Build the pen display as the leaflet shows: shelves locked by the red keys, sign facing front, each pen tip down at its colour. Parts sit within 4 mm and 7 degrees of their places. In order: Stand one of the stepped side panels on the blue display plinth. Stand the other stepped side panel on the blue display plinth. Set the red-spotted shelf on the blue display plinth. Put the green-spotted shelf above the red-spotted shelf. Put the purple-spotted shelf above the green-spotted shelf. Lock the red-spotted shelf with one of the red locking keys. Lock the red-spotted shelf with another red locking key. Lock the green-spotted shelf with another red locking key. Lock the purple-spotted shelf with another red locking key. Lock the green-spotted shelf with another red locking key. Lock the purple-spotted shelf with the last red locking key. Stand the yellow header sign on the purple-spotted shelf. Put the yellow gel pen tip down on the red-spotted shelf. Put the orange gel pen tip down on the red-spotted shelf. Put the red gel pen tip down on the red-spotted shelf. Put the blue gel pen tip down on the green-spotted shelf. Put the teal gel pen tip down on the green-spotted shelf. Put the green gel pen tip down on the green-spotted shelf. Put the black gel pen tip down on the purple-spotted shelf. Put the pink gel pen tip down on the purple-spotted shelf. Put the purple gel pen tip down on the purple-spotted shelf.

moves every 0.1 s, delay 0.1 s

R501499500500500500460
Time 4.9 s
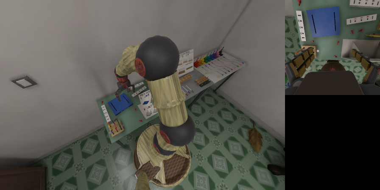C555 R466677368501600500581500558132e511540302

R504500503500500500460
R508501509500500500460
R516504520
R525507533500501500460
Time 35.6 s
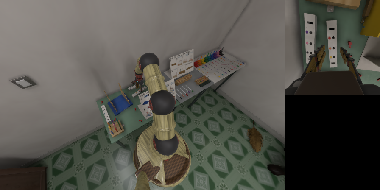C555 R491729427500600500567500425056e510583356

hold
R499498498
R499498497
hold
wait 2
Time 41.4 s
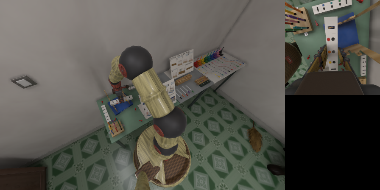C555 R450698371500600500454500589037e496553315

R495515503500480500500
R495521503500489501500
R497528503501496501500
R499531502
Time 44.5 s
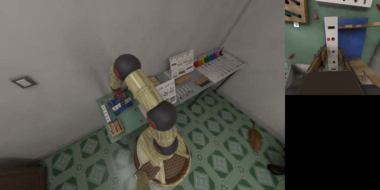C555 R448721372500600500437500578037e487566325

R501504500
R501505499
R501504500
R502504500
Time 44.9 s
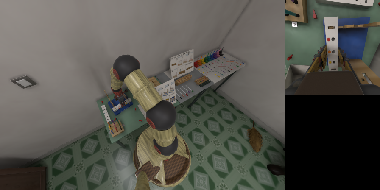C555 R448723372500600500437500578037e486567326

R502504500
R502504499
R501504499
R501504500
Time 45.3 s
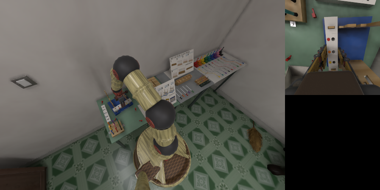C555 R448725372500600500437500578037e485569327

R501505500
R501504500
R501503499
R501501499
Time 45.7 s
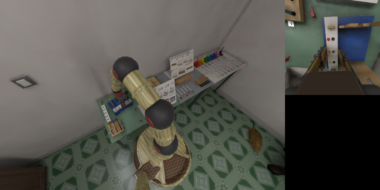C555 R448728372500600500437500578037e485570328

hold
hold
R502500500500500501515
hold
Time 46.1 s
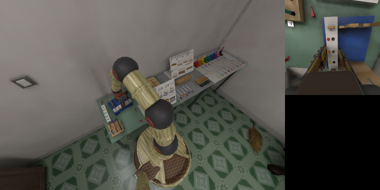C555 R448728372500600500437500578037e484570328

hold
hold
hold
R501498499500500500500
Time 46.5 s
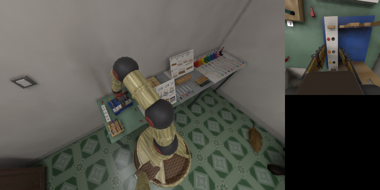C555 R448728372500600500437500578053e485571328

hold
hold
R501498500
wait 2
R501491500
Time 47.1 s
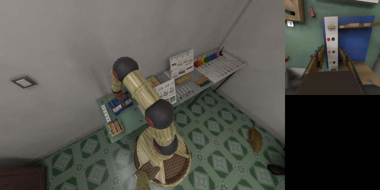C555 R448728372500600500437500578053e484571328

R501482500
R501468500
R501460498
R498461498500501500500
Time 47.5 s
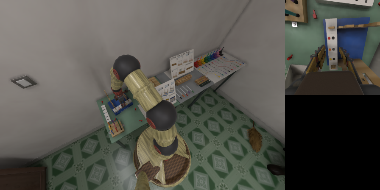C555 R448718372500600500437500578053e488564324

R494470497500504500504
R487478494499513500500
R479479491499522500500
R469476487499532500500
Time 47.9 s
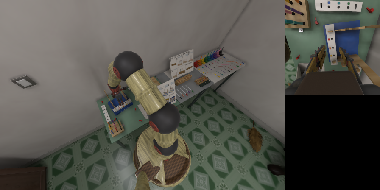C555 R442708370500600500451500587053e489559319

R463473483499537500500
R462474483500537500500
R465480484500535501500
R470496486499533501500
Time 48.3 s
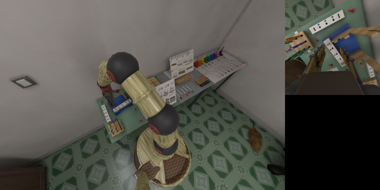C555 R428699364501600501498499600056e485557313

R473512488499533501500
R473530488499536500500
R471539487500539501500
R471541487500539501500
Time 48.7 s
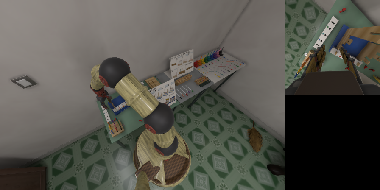C555 R416709359501600500546499589056e475564314

R474538488500536501500
R479531490500530501500
R484525491500524501500
R490517494500518502500
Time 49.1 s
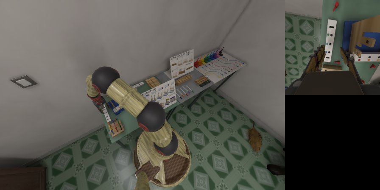C555 R407722355501600500580499561057e465574316

R494513496500512502500
R498511498
R499510499
R500506500500500500500
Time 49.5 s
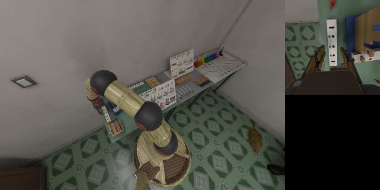C555 R405728354500600500586500552056e462578317

hold
hold
hold
hold
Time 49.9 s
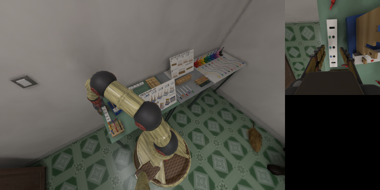C555 R404728354500600500586500552057e462579317

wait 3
R502504500
R502510501
R502519501
R501522501
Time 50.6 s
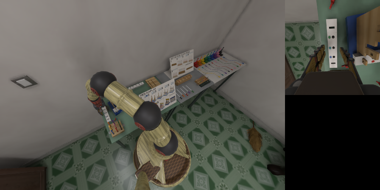C555 R405731354500600500586500552057e461582318

R502519500
R501511501
hold
hold
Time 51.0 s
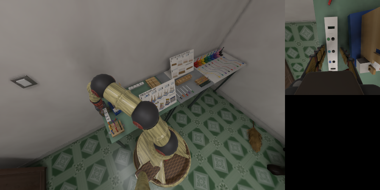C555 R405739354500600500586500552057e459586319

hold
R501499499500500500469
hold
hold
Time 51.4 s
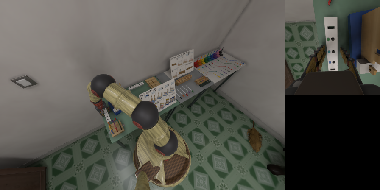C555 R405739354500600500586500552057e459586319

hold
hold
hold
hold
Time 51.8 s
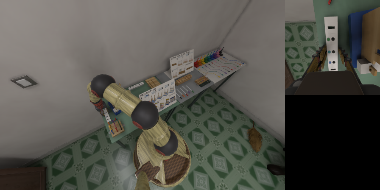C555 R405739354500600500586500552038e459586319

hold
hold
hold
hold
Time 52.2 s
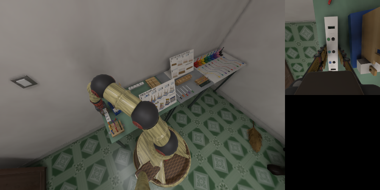C555 R405739354500600500586500552038e459586319

hold
R502491500
R502482500
R505469501500500501500
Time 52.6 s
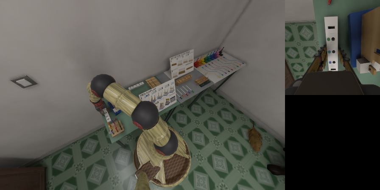C555 R405736354500600500586500552037e460584318

R508462501500498500500
R511463503500492500500
R513469504500483500500
R519467505500474500500
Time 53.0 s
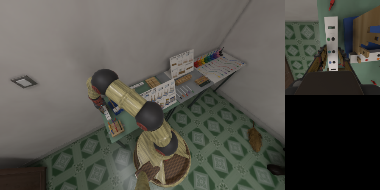C555 R408723355499600500579500561037e466574317

R525459507500467499500
R531451508500463499500
R534450509500461499500
R533451509500461500500
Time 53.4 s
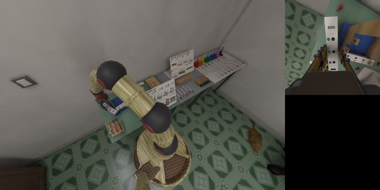C555 R419706358499600500541500591037e478562313

R532454510500462499500
R527464511501465499500
R524476514501467499500
R523491521500468499500
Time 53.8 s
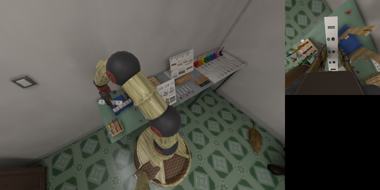C555 R429692363499600500493500600037e488553310

R524502529500468499500
R523512533500470499500
R520518531501472500500
R514517524501476500500
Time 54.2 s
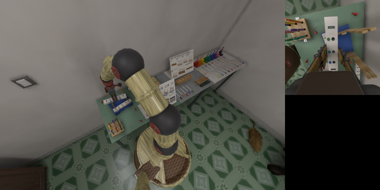C555 R438696375500600499452501588037e490556318

R510514516501480500500
R506514511502488500500
R505517508
R504516505
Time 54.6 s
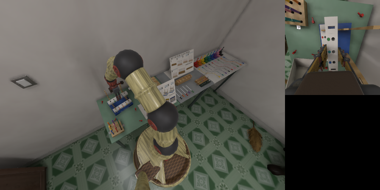C555 R440703380500600500436500577037e489560323

R503512503
R502505501
hold
hold
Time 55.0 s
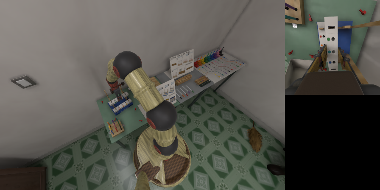C555 R441707381500600500437500577037e488562324

hold
hold
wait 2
Re495501507
hold
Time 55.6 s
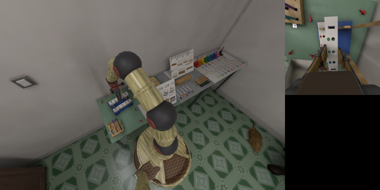C555 R441707381500600500437500577037e488562324

hold
hold
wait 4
R501499500
R501500500
